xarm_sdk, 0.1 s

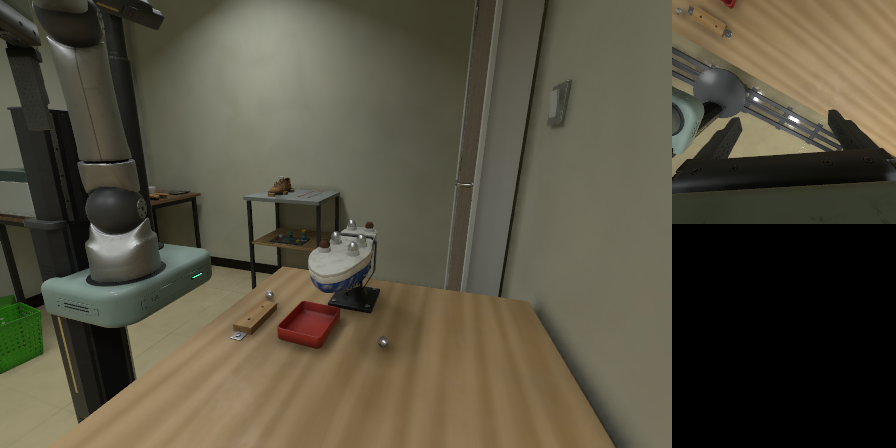R 352 -326 379, 12 -2 -99, 57 -82 9, 110. Base. Camera 742 -518 348, -29 93 -25, 95 30 1
arm.set_servo_cartesian([351.8, -325.6, 379.0, 175.1, -5.0, 35.1])
arm.set_gripper_position(850)
base.move(0.0, 0.0, 0.0)

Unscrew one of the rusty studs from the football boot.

base.move(0.0, 2.2, 0.0)
